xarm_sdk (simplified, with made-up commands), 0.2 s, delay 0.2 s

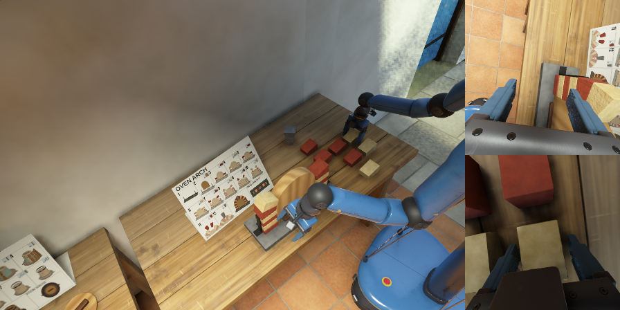R 557 -197 24, 6 25 -97, 98 -21 0, 78. L 439 516 242, 33 27 -91, 93 -25 26, 78. Base. Camera 144 890 1194, 54 -39 -74, -72 -68 -16
right.set_servo_cartesian([556.6, -197.3, 23.7, 180.0, -14.8, 77.8])
right.set_gripper_position(702)
left.set_servo_cartesian([438.6, 516.2, 242.2, 163.9, -19.5, 80.7])
left.set_gripper_position(708)
base.move(0.0, 0.0, 0.0)

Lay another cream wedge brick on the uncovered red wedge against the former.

right.set_servo_cartesian([556.4, -196.9, 22.2, 180.0, -14.9, 77.7])
right.set_gripper_position(386)
left.set_servo_cartesian([438.2, 516.2, 242.3, 163.9, -19.5, 80.7])
